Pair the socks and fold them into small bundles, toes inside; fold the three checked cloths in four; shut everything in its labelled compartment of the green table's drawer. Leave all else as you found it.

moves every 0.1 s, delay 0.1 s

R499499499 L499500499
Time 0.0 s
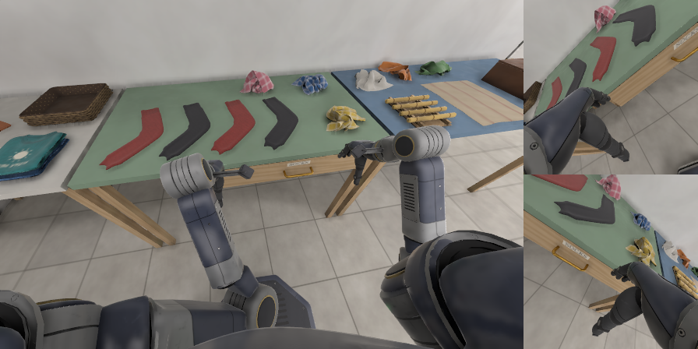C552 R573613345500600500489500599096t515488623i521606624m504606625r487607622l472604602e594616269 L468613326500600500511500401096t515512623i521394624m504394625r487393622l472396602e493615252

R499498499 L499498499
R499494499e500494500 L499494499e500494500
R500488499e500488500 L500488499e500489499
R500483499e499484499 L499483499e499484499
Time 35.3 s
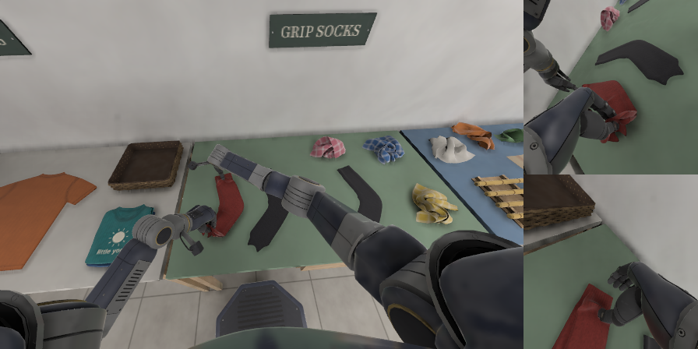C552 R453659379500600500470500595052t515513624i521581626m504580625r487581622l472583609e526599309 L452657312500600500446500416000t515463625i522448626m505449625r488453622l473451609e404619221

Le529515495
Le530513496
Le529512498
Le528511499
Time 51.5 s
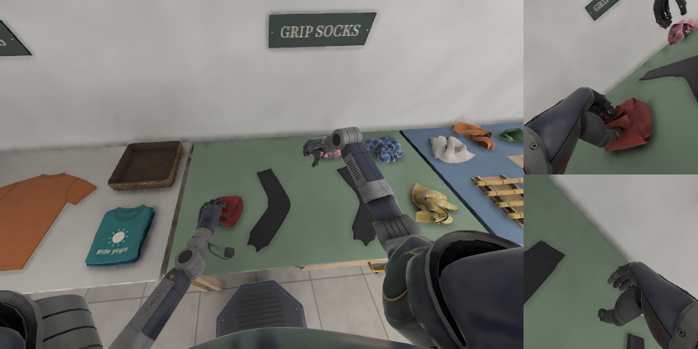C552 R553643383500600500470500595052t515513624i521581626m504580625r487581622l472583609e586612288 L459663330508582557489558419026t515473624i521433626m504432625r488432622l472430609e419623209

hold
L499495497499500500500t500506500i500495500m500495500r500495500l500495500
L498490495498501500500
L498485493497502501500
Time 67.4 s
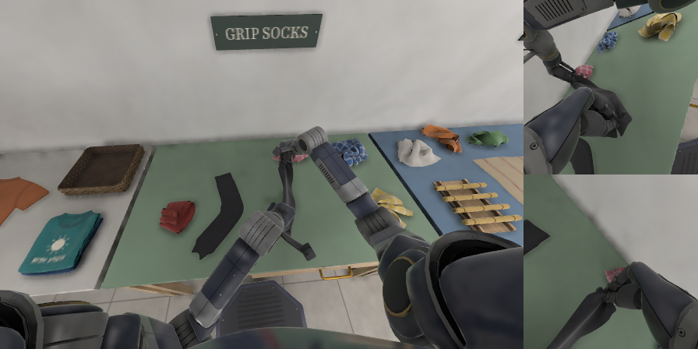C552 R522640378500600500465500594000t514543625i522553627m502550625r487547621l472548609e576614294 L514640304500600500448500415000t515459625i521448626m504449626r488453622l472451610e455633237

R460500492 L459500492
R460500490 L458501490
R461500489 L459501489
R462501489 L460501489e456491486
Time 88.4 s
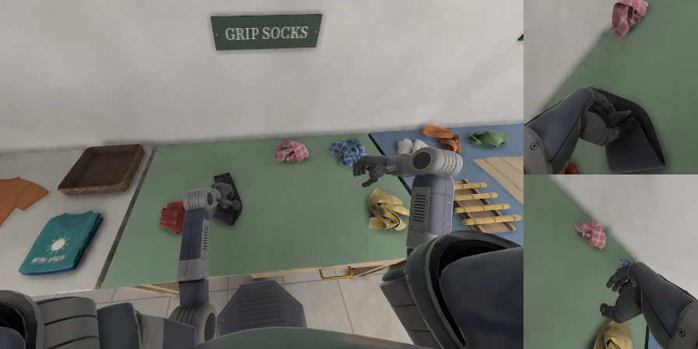C552 R589628345500600500480500598033t515523624i521571625m504571625r488571622l472574609e591621258 L463666342500600500478500402023t515472625i521434625m504434625r487434622l472432609e459633243

L500499499
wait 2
L499499499
L499497499t500508500i500493500m500493500r500493500l500492500
L499492499m500492500
L499487499r500494500
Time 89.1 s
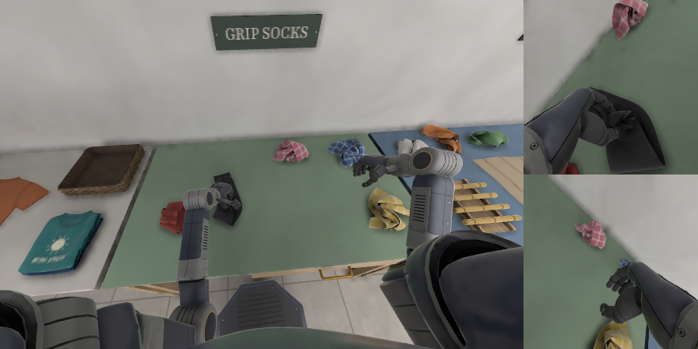C552 R589628345500600500480500598033t515523624i521571625m504571625r488571622l472574609e591621258 L463665342500600500478500402026t515474625i521433625m504433625r487432622l472430609e459633243

L499483500
L499482501500499500500
L499486502500498500500
L498489506500495500500
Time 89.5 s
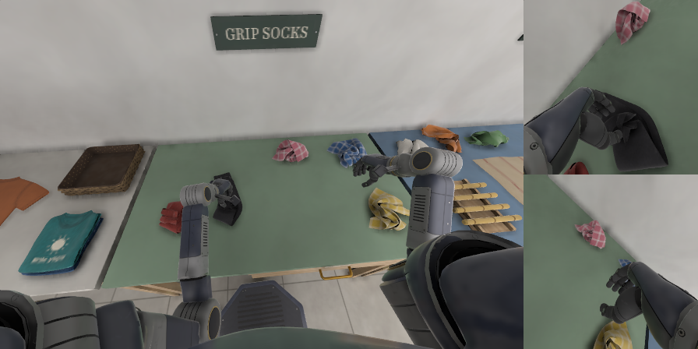C552 R589628345500600500480500598033t515523624i521571625m504571625r488571622l472574609e591621258 L463659343500600500479500402038t515480625i521427625m504426625r487426622l472424609e462632245

L496492512500491500500
L495494520500488500500
L493496527500487500500e524486526
L491496531500487500500
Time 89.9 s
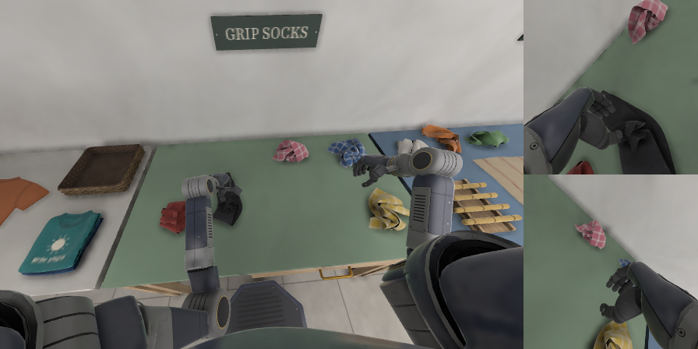C552 R589628345500600500480500598033t515523624i521571625m504571625r488571622l472574609e591621258 L462655349500600500491500400038t515480625i521427625m504426625r487426622l472424609e468629251

L491497531501487500500
L491500529501487500500
L491505527500487500500
L492509526501488500500
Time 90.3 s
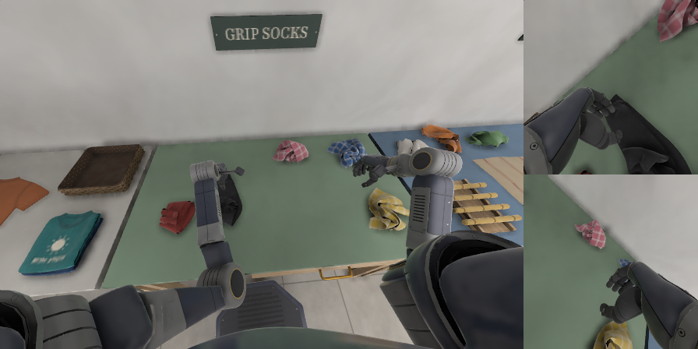C552 R589628345500600500480500598033t515523624i521571625m504571625r488571622l472574609e590621257 L458655362500600500511500401038t515480625i521427625m504426625r487426622l472424609e475623263

L492514526501488500500
L493516523501489500500
L494514518501492501500
L496510511501495501500
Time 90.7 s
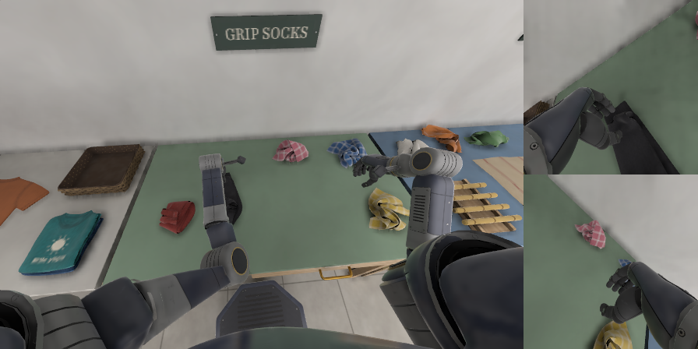C552 R589628345500600500480500598033t515523624i521571625m504571625r488571622l472574609e590621257 L455660374501600500528499404038t515480625i521427625m504426625r487426622l472424609e477617273

L498504504
L499500500500499500500
hold
hold
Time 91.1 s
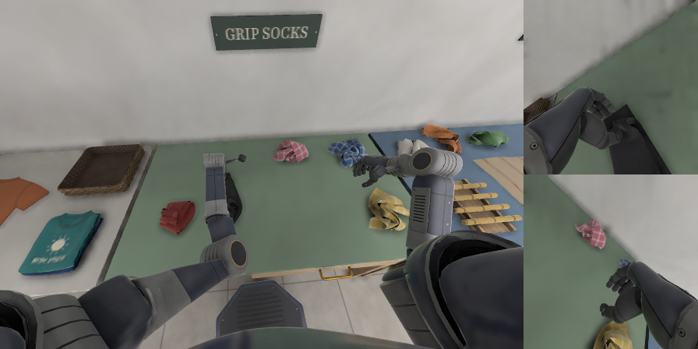C552 R589628345500600500480500598033t515523624i521571625m504571625r488571622l472574609e590621257 L454663377500600500533500406038t515480625i521427625m504426625r487426622l472424609e476616276

L499507499
L499514499
L499517499
L499515499e499501500
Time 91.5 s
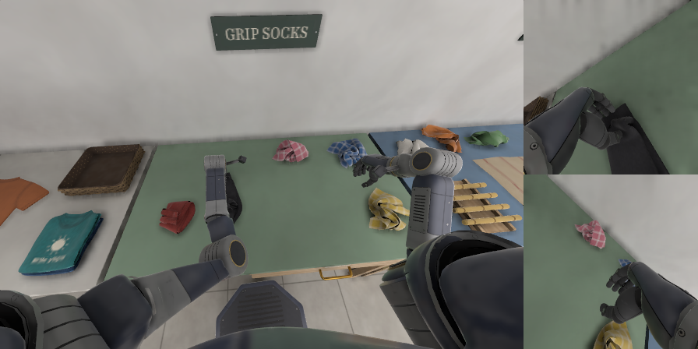C552 R589628345500600500480500598033t515523624i521571625m504571625r488571622l472574609e590621257 L454666377500600500533500406038t515480625i521427625m504426625r487426622l472424609e475616276

L499509498e501500500
hold
hold
hold
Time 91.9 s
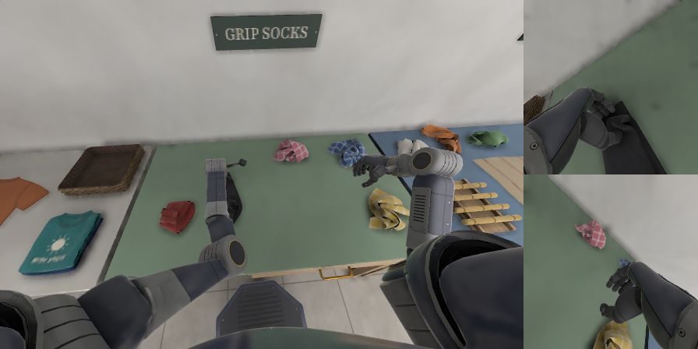C552 R589628345500600500480500598033t515523624i521571625m504571625r488571622l472574609e590621258 L454669378500600500533500406038t515480624i521427625m504426625r487426622l472424609e475616276

L499503497t500495500i500504500m500504500r500504500l500504500
L500503496m500505500r500505500l500505500
L500503495t500494500i500504500m500505500r500505500l500505500
L500503495t500495500i500504500m500505500r500505500l500505500
L500503495t500495500i500504500m500505500r500505500l500505500
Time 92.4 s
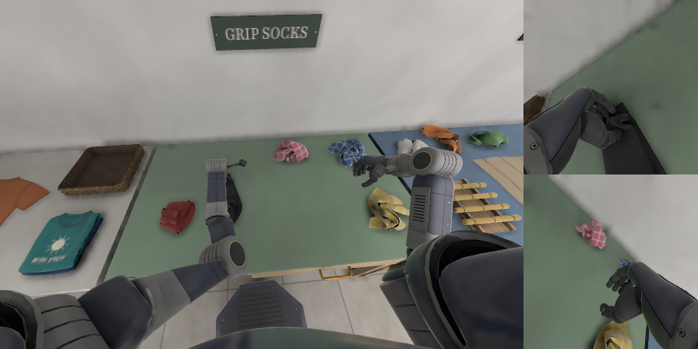C552 R589628345500600500480500598033t515523624i521571625m504571625r488571622l472574609e590621258 L454669377500600500533500406031t515476625i521431625m504431625r487431622l472429609e475617275

L500503495t500495500i500504500m500505500r500505500l500505500
L500503495t500495500i500505500m500505500r500505500l500505500
L500503495t500495500i500505500m500505500r500505500l500505500
L500503495t500495500i500505500m500505500r500505500l500505500
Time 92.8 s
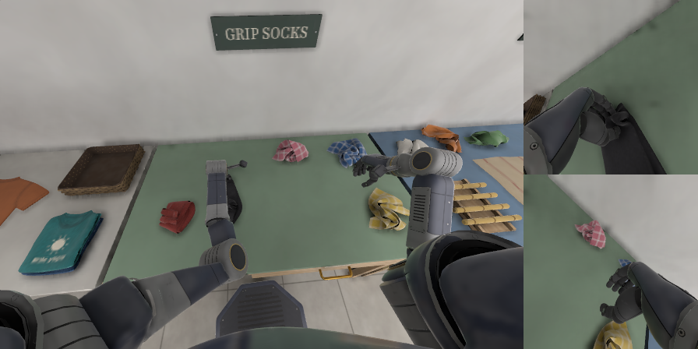C552 R589628345500600500480500598033t515523624i521571625m504571625r488571622l472574609e590621258 L455669376500600500533500406020t515471625i521436625m504437625r487437622l472435609e476617274

L500503495t500495500i500505500m500505500r500505500l501505500
L500503495t500495500i500505500m500505500r500505500l501505500
L500503495t500495500i500505500m500506500r500505500l500505500
L500503495t500494500i500506500m500506500r500505500l500505500
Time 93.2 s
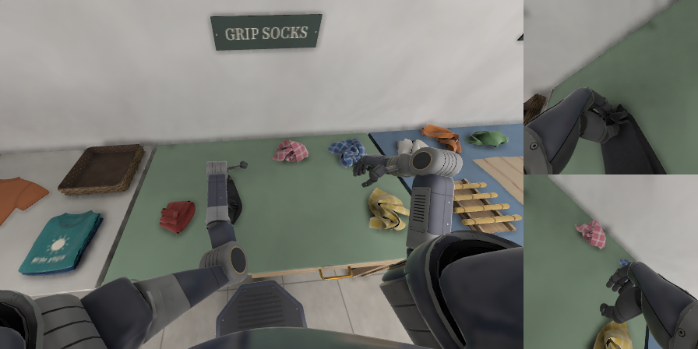C552 R589628345500600500480500598033t515523624i521571625m504571625r488571622l472574609e590621258 L455669374500600500533500406009t515466625i521441626m504442626r487443622l473441609e476618272

L500504495t500494499i500506499m500507499r500506500l500505500
L500504495t500493499i500508499m500508499r500506500l500505500
Lt500497499i500508498m500503498r500505500l500505500
Lt501484495i499509497m501506497
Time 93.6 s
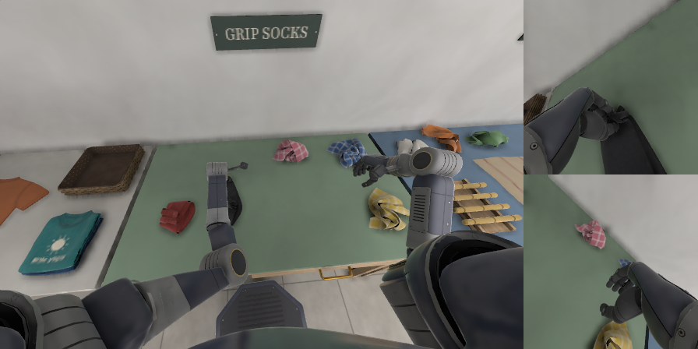C552 R589628345500600500480500598033t515523624i521571625m504571625r488571622l472574609e590621258 L455669374500600501533501406004t515464625i522445627m503446627r487450622l472448609e476619271

Lt503471489i498515494m501509495
Lt504462482i497520491m501513494
L499503497
L499500497m502512494
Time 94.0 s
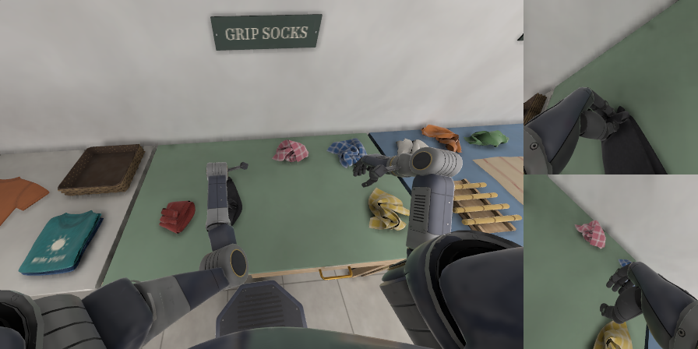C552 R589628345500600500480500598033t515523624i521571625m504571625r488571622l472574609e590621258 L455669373500600500533500406001t515463625i522446627m503447626r487452622l472451609e476619271

L500496497
L500492497t504464482m502512494
L501489496501500500500
L501487495502501500500
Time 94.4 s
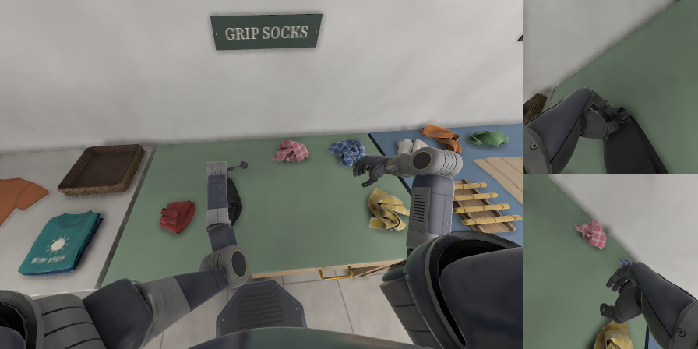C552 R589628345500600500480500598033t515523624i521571625m504571625r488571622l472574609e590621258 L455667372500600500533500406000t516461625i523446627m505447626r487453622l472451609e476619270

L501487494502502500500
L501487493502503501500
L501489492502503501500
L502489491503503500500
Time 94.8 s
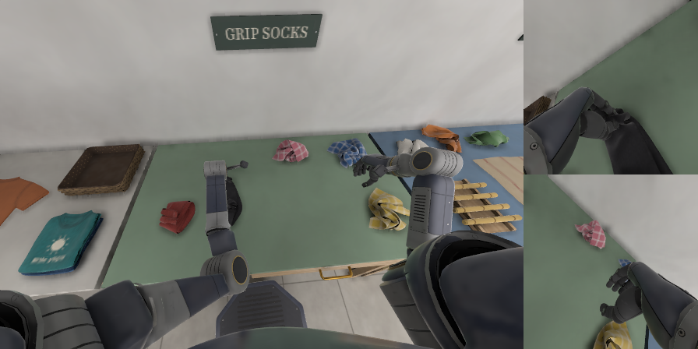C552 R589628345500600500480500598033t515523624i521571625m504571625r488571622l472574609e590621258 L456662370499600503531503405000t516461625i523446627m504449626r487453622l472451609e477620267

L502489490503502500500
L503491489502502501500
L503492490502502501500
L502493492502502500500
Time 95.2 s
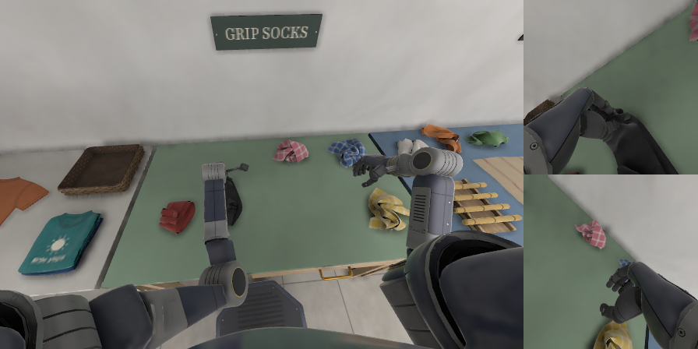C552 R589628345500600500480500598033t515523624i521571625m504571625r488571622l472574609e590621258 L458658367498600507527507404000t516461625i523446627m504449626r487453622l472451609e476623262

L501495494501502500500
hold
hold
hold
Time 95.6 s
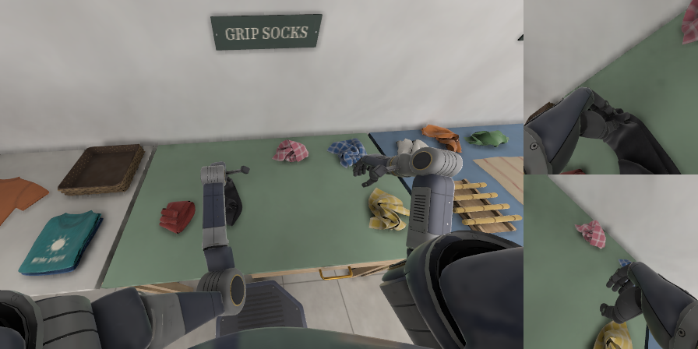C552 R589628345500600500480500598033t515523624i521571625m504571625r488571622l472574609e590621258 L458656365498600509524509403000t516461625i523446627m504449626r487453622l472451609e475624259

hold
L500498494501501500500e501501494
L501495489503503500500
L502493485505504501500
L503493483506505501500
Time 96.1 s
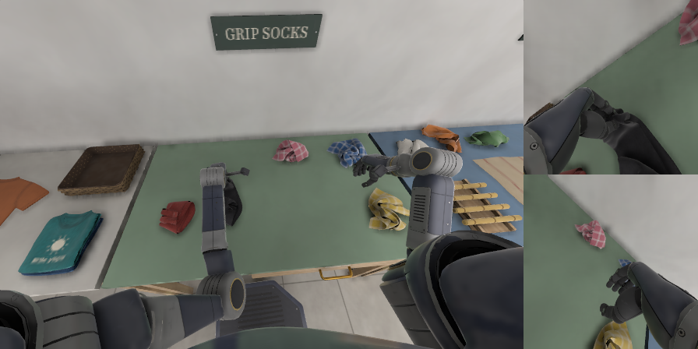C552 R589628345500600500480500598033t515523624i521571625m504571625r488571622l472574609e590621257 L459655362498599511522511403000t516461625i523446627m504449626r487453622l472451609e474625256

L503494481507506501500
L502496480507506501500
L502497480507506501500
L501499480507506501500
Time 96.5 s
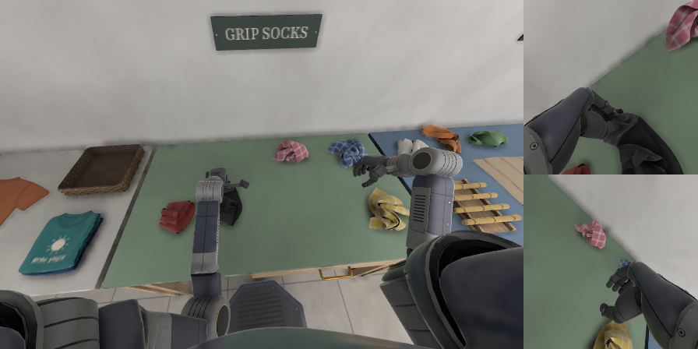C552 R589628345500600500480500598033t515523624i521571625m504571625r488571622l472574609e590621258 L460652355497598521514521403000t516460625i524446627m504449626r487453622l472451609e465631245

L501502479508506501500t503466483
L500504479509506500500
L500505480509507500500
L500507480509507500500
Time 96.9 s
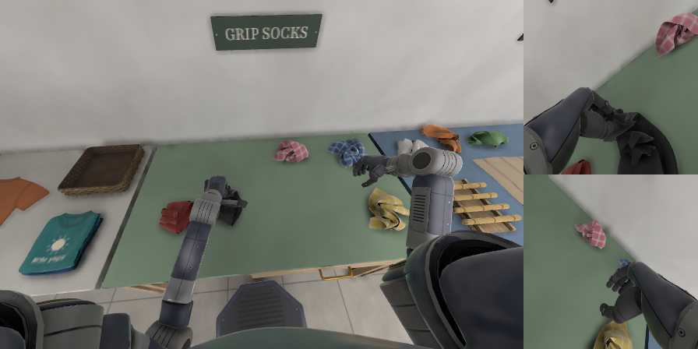C552 R589628345500600500480500598033t515523624i521571625m504571625r488571622l472574609e590621258 L461653347498594533505533406000t516460625i524445627m504449626r487453622l472451609e442634233

L500509481509506500500
L500510482509505499500
L500511483508505499500e474488484
L499513484507505499500
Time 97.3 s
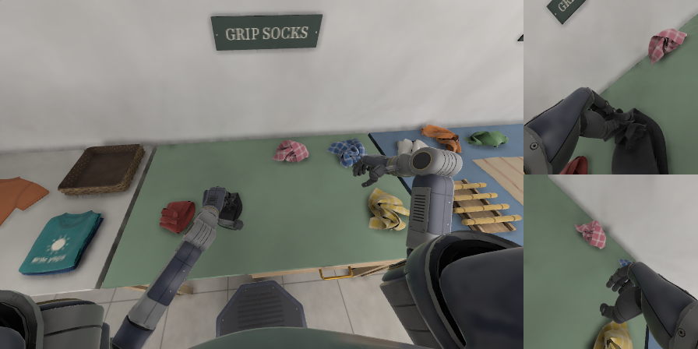C552 R590628345500600500480500598033t515523624i521571625m504571625r488571622l472574609e591621258 L461656340502589546496546411000t517459625i524445627m504449626r487453622l472451609e420629224

L499514485506504499500
L499514487506503499500
L499512490505503499500
L499510493503503500500
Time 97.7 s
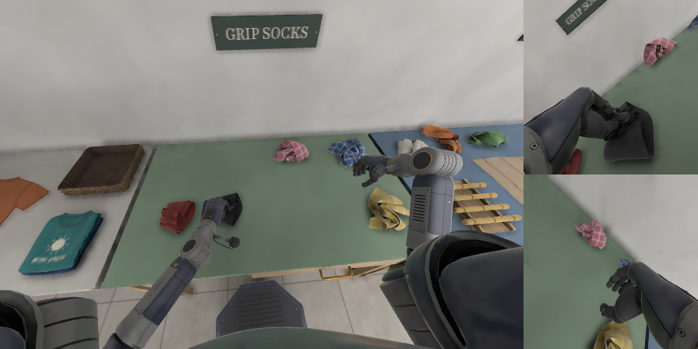C552 R590628345500600500480500598033t515523624i521571625m504571625r488571622l472574609e591621258 L461662334506584554491555417000t517459624i524445627m504448626r487453622l472451609e417625216

L500506496
L500502498
hold
hold
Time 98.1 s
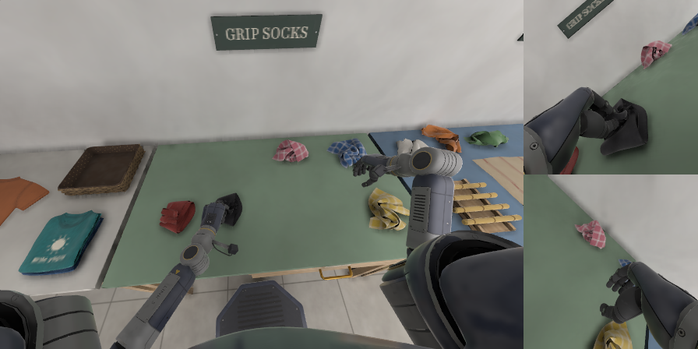C552 R589628345500600500480500598033t515523624i521571625m504571625r488571622l472574609e591621258 L461665332508582556489557419000t517459624i524445627m503448626r487453622l472451609e420625213

L500500498
L501500496501499500500
L502500495501498500500
L503500495500498499500
L504500495500498500500
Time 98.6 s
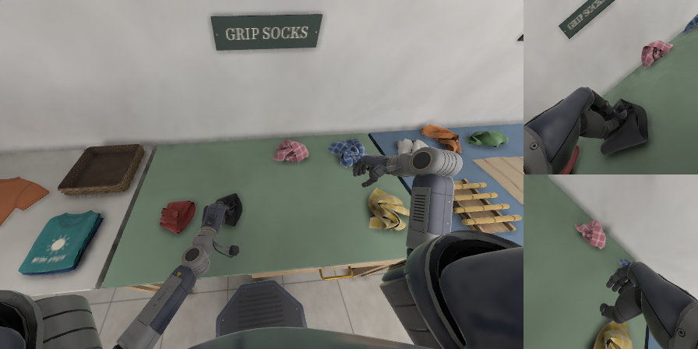C552 R590628345500600500480500598033t515523624i521571625m504571625r488571622l472574609e591621258 L462665331507582557490558419000t517459624i524445627m503448626r487453622l472451609e421625212

L504500495500498500500
L503500496500498500500
L502500496
L501500497500499500500
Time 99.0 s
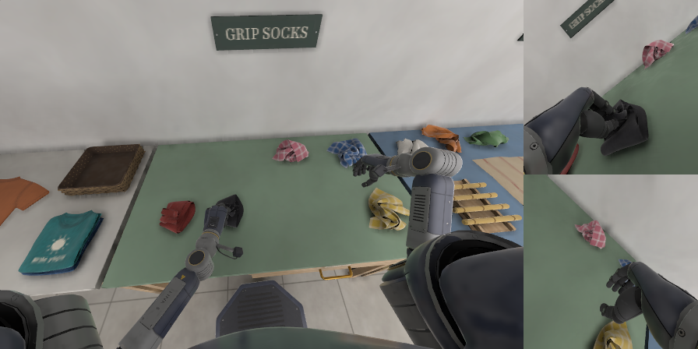C552 R589628345500600500480500598033t515523624i521571625m504571625r488571622l472574609e591621258 L464665330505582557493557418000t517459624i524445627m503448626r487453622l472451609e421625211

hold
hold
hold
L499499498t502471486i496519492m501509495r500498500l500498500
L499499497t500488494i497504498m501499498r500493500l499493501
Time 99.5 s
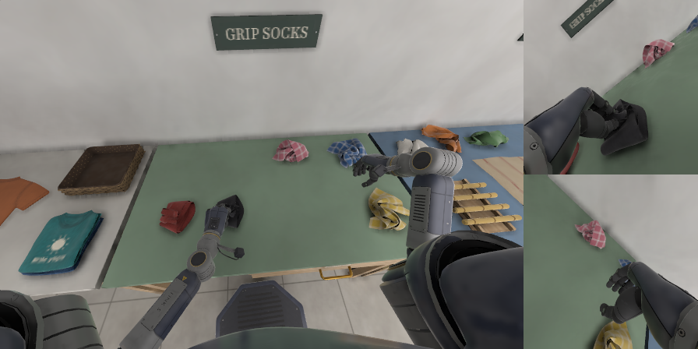C552 R589628345500600500480500598033t515523624i521571625m504571625r488571622l472574609e591621258 L464665329505582557493557418000t517459624i524445627m503448626r487453622l472451609e421625211

L499499497t499507499i498493499m501491499r499483500l499482501
L499498497t499515500i498493498m501486499r500482500l500482500
L500497496t499517501i499488498m500486499
Li500491499m500491500
